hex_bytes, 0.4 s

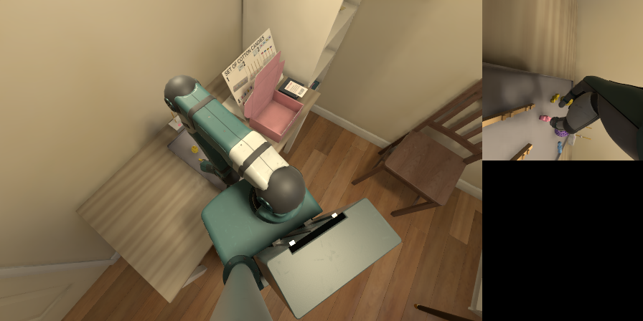R -144 888 389, 5 76 64, -100 0 7, 15, tips 15 26 124, 15 68 126, 7 44 74. Base. Head -30 66. Camera 944, 0 91 41, 100 0 0

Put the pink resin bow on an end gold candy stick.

7FF7FB84B80C7FE817D9A800800800800800800800800800800800800800800
